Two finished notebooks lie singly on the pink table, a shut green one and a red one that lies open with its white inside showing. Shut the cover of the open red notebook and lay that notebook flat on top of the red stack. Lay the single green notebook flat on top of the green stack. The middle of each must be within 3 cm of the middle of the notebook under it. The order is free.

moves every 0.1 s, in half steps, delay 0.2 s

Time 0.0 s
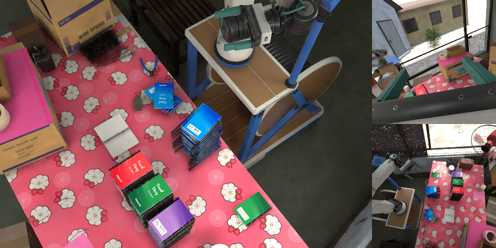C563 R528723438402507483483504598110

hold
R492510501500498500500
R478526502500496502500
R460544502499492506500
R445560502501490506500
R439572505504490504500
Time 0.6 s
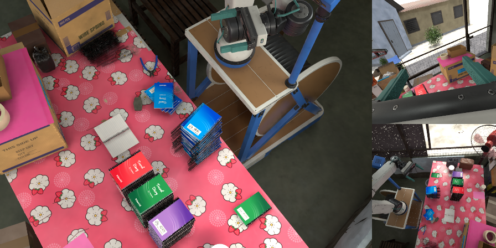C563 R524727438402506480481504598110

R435578505506488501500
R433580505506490499500
R433580505508492497500
R433584503511492493500
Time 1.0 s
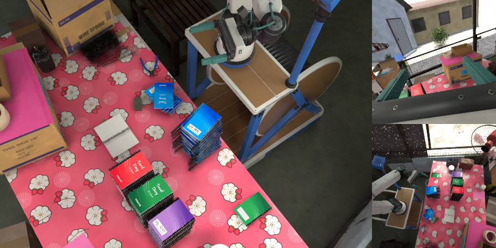C563 R510743438404504473473500596110

R431584506511492491500
R433582507511494491500
R433584507511496489500
R433584505511496487500
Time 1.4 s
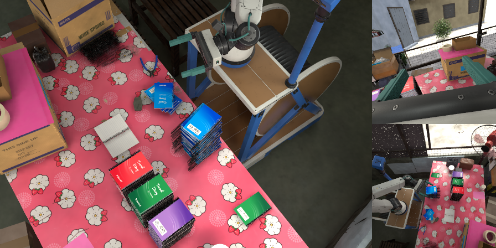C563 R495761439406510468467494594110

R433584507513498487500
R433584507514498485500
R431584506514498485500
R431584508514500485500
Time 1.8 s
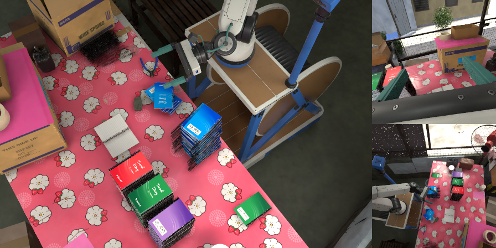C563 R480780441408522467464488593110

R433586507514502483500
R433586507512502485500
R433584507512500485500
R439588503514500485500
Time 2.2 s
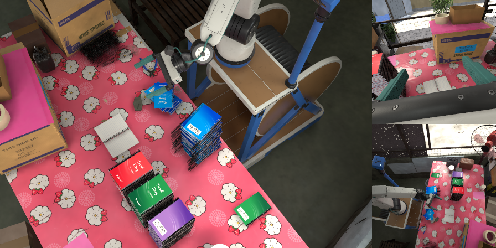C563 R465798442411535470463484591110

R446592498513500487500
R455596493511498487500
R463598488511496487500
R472600481511494489500
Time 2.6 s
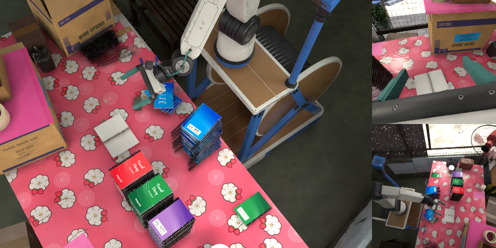C563 R452818442416547474460479589110

R483602476511494489500
R491600471509492489500
R500602468509490491500
R502598468507488493500
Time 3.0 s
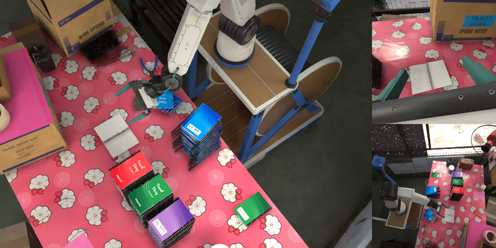C563 R446841438422557475454475585110

R502590468505488494500
R501574474503490494500
R502554480500492496500
R501530488500496498500
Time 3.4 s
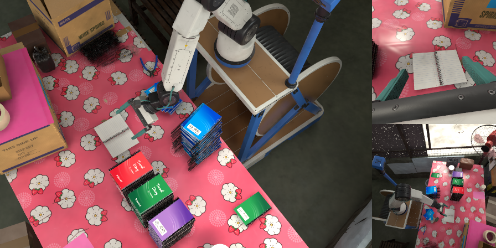C563 R446862430427562471446473580110

hold
hold
hold
hold
R487514492
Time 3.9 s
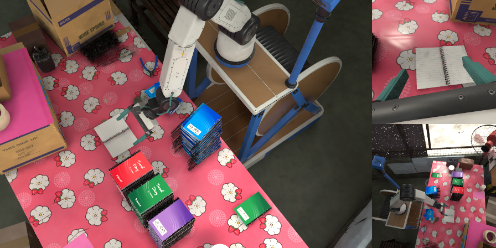C563 R446868428429563470444474578110

R472530483
R462538478
R464540478
R475538487
R488532497
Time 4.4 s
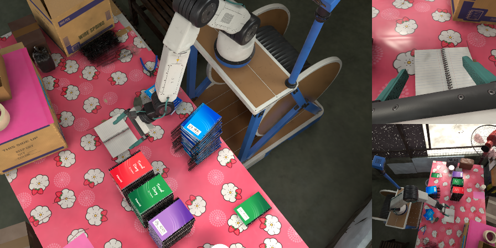C563 R441873425429563470444474578110

R493518507
R492504513
R490498513
R493492511
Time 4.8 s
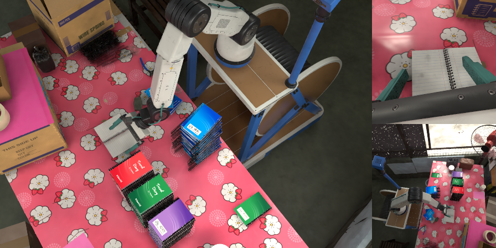C563 R438880424429563469443475578110

R495478508
R495464509
R490452515
R483446522502502498500
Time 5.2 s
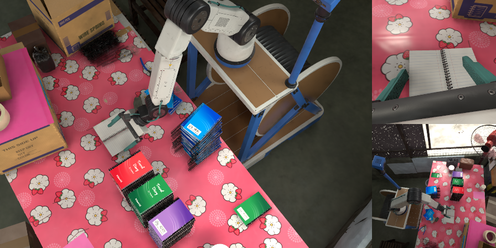C563 R436877426429563469443474578110

R476442536513508495500
R469444547521512488500
R461464560518514480500
R456490570509516473500
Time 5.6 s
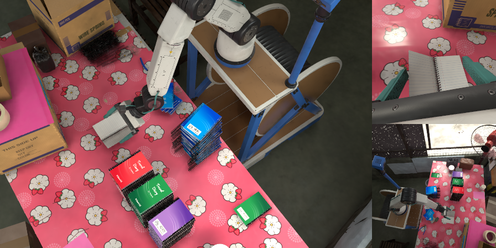C563 R432866432429566474445472579110

R456512568499514470500
R461526558493508471500
R469534547491500477500
R474532531490494483500
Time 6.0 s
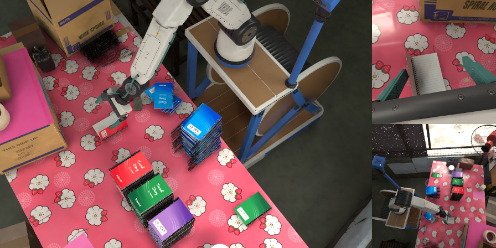C563 R423863446441580486449476582110

R487524507493482489500
R502512486496472496500
R517514476494474497500
R530518469488482497500
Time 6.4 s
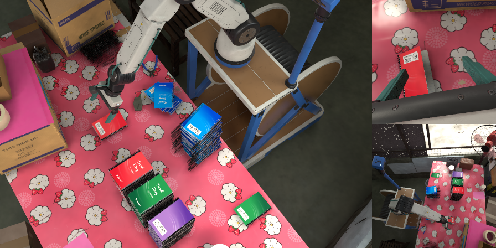C563 R418869452454586478441489580110

R536522470484490496500
R537520476484498498500
R530514485486506502500
R521506492489512507500
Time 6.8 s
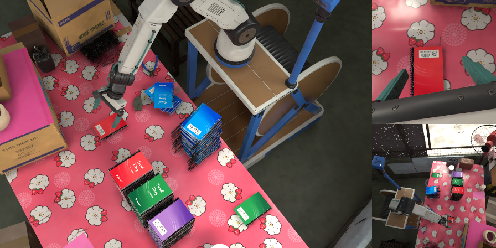C563 R423873446460585465430497571110

R512504497493510507500
hold
hold
hold
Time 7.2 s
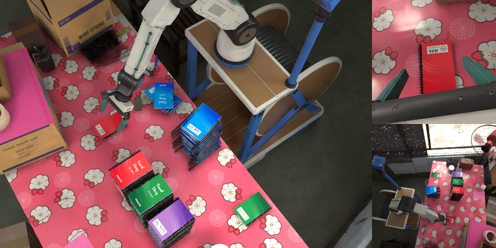C563 R428875444455580461435500576110

R492512495
R485526488500500500496
R485534488
R491530493500502500495
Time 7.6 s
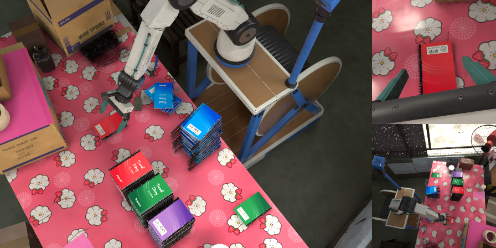C563 R427877443455580460435500576110

R496524496
R500516498
hold
hold
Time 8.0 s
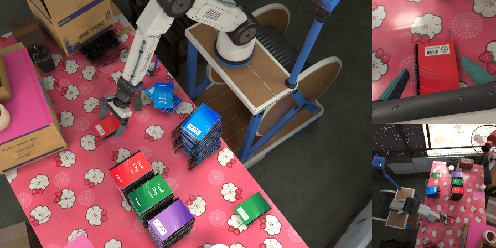C563 R425883441454580461435501576105

R500500502500500500471
hold
hold
hold
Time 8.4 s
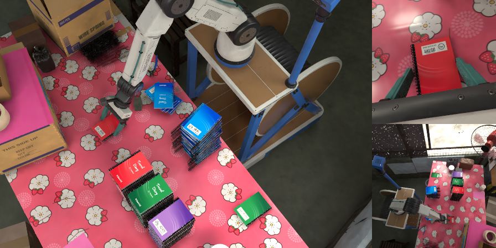C563 R425884441454580461435501576086

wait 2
R500478500
R500452498
R502428496502504502500
R507414495504506502500
R509400493506506503500
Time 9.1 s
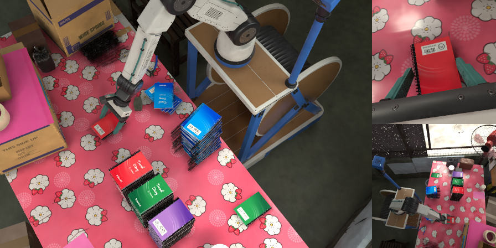C563 R425880441454580461435501576086

R509396489504504502500
R512396485504502504500
R514396483505500507500
R519396476503498506500
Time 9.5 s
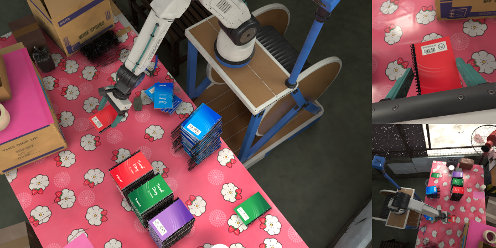C563 R427860440451580465438497579086

R521398474
R523400472500500502500
R525400473498502504500
R525400471496502504500
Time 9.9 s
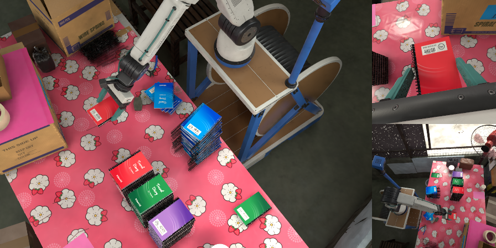C563 R430837436448579467439492578086

R528404465494500503500
R542424450494496499500
R557446436496490498500
R564474431499488494500
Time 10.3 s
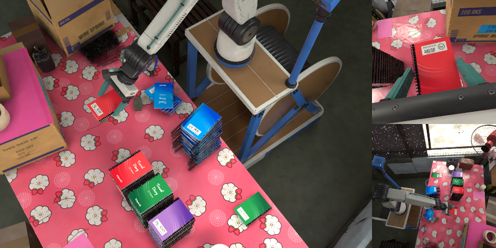C563 R436815429446577466440493579086

R562494430499490492500
R551506443499492490500
R536504464499496490500
R518502482
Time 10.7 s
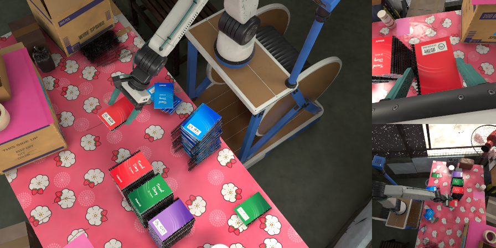C563 R449805415450577461434496575086

hold
hold
hold
R502504482500502500500
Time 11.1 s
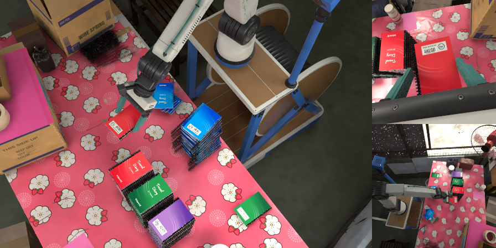C563 R455806408455580459432500574086

R504506462500504498500
R506510442500504498500
R508512430500504498500
R507514420500506500500
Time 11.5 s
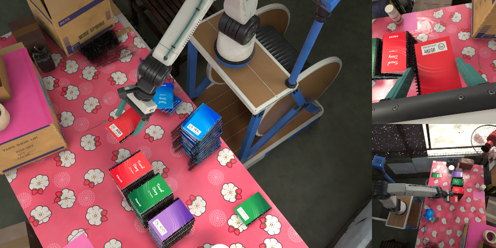C563 R455806406455580460433500574086

R507512420498506500500
R509512419498506500500
R509514420500506500500
R506516430500508502500
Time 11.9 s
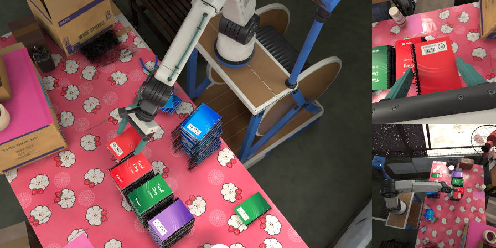C563 R457809387454580462437501578086

R504520446500508502500
R504526468500504502500
R501530488
R500522498
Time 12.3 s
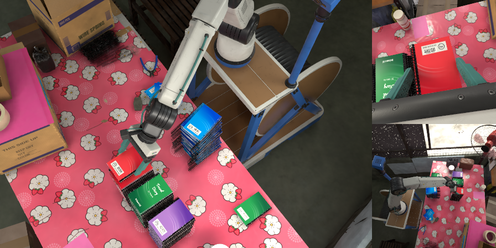C563 R458812374452580465441500581086

R500516502500500500511
hold
R500502500
hold
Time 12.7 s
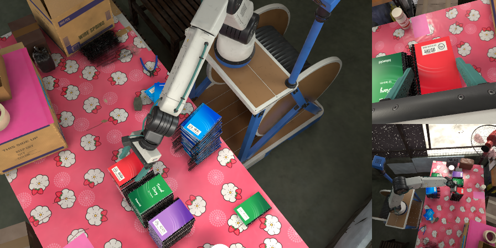C563 R459818371451580465442500581086

hold
hold
R504476502
R512456503
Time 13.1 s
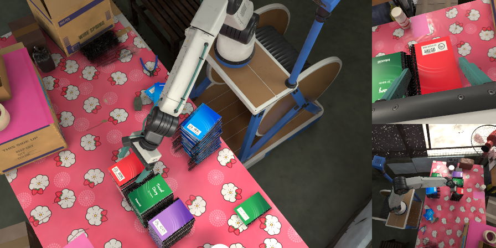C563 R459819371451580465442500581097

R540456500498502500500
R569468496498504502500
R589478492498504502500
R600490491498504502503
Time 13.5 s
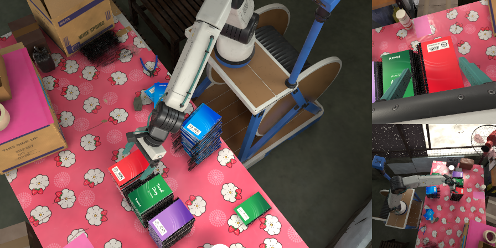C563 R465811371450579465443500582097

R606494490
R606494488500498502500
R606496488500498502500
R606496490498498502504
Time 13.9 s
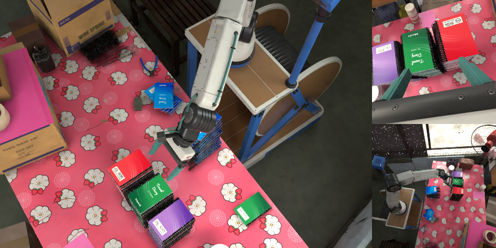C563 R487808369448578465444501583097

R606496488498498502500
R606498488498498504505
R606502488498498504500
R604510489498498502500
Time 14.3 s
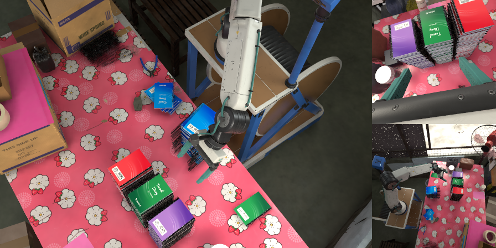C563 R508807366447577463443500582097

R602524489498498502500
R598534489498498504500
R594546490500500504500
R590556490500500504503
